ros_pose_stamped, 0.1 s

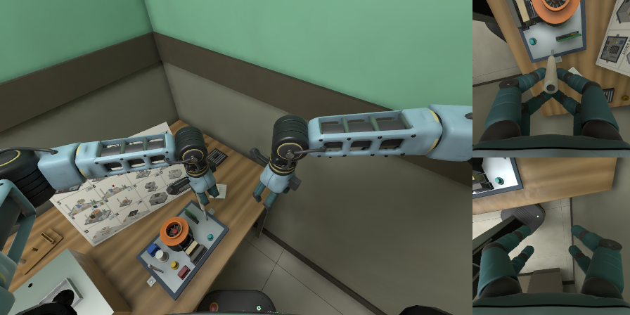R 384 -100 1070, 0 0 -100, 70 -71 0, 58, tips 18 -38 130, 19 37 131, -19 37 131, -19 -37 131. L 411 100 1013, -2 -2 -100, 78 62 -3, 9, tips 18 12 131, 19 -13 131, -19 -4 128, -19 7 129. Base. Camera 131 1 1543, 63 0 -78, 1 -100 0
right_pose: {position: {x: 0.3836, y: -0.1000, z: 1.0704}, orientation: {x: 0.925, y: 0.380, z: 0.000, w: 0.001}}
right_gripper: {position: 0.0584}
right_thumb: {thumb_x: 0.0182, thumb_y: -0.0376, thumb_z: 0.1305}
right_index: {index_x: 0.0186, index_y: 0.0369, index_z: 0.1307}
right_middle: {middle_x: -0.0186, middle_y: 0.0372, middle_z: 0.1306}
right_ring: {ring_x: -0.0186, ring_y: -0.0372, ring_z: 0.1307}
left_pose: {position: {x: 0.4105, y: 0.0998, z: 1.0130}, orientation: {x: -0.433, y: -0.901, z: 0.015, w: 0.005}}
left_gripper: {position: 0.0091}
left_thumb: {thumb_x: 0.0182, thumb_y: 0.0125, thumb_z: 0.1305}
left_index: {index_x: 0.0186, index_y: -0.0128, index_z: 0.1306}
left_middle: {middle_x: -0.0186, middle_y: -0.0037, middle_z: 0.1284}
left_ring: {ring_x: -0.0186, ring_y: 0.0073, ring_z: 0.1287}
base: {forward: 0.0000, left: 0.0000, turn_left: 0.000}

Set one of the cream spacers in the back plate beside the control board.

right_pose: {position: {x: 0.3836, y: -0.1000, z: 1.0704}, orientation: {x: 0.925, y: 0.380, z: 0.000, w: 0.002}}
right_gripper: {position: 0.0587}
right_thumb: {thumb_x: 0.0182, thumb_y: -0.0376, thumb_z: 0.1304}
right_index: {index_x: 0.0186, index_y: 0.0377, index_z: 0.1306}
right_middle: {middle_x: -0.0186, middle_y: 0.0380, middle_z: 0.1306}
right_ring: {ring_x: -0.0186, ring_y: -0.0382, ring_z: 0.1308}
left_pose: {position: {x: 0.4097, y: 0.0998, z: 0.9825}, orientation: {x: -0.433, y: -0.901, z: 0.015, w: 0.005}}
left_gripper: {position: 0.0000}
left_thumb: {thumb_x: 0.0182, thumb_y: 0.0009, thumb_z: 0.1261}
left_index: {index_x: 0.0186, index_y: 0.0077, index_z: 0.1207}
left_middle: {middle_x: -0.0186, middle_y: 0.0083, middle_z: 0.1215}
left_ring: {ring_x: -0.0186, ring_y: -0.0048, ring_z: 0.1222}
base: {forward: -0.0001, left: 0.0000, turn_left: 0.000}
